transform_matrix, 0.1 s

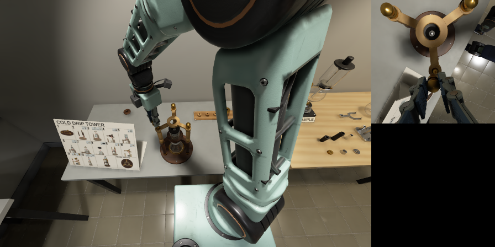R 361 253 1081, 0 0 -100, -77 -64 0, 21. Base. Camera -8 132 1575, 58 -2 -82, -4 -100 0
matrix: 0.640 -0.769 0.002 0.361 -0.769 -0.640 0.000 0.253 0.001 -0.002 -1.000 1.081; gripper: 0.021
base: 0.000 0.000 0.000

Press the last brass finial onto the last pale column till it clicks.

matrix: 0.640 -0.769 0.002 0.361 -0.769 -0.640 -0.001 0.253 0.002 -0.001 -1.000 1.081; gripper: 0.010
base: 0.000 -0.004 0.000
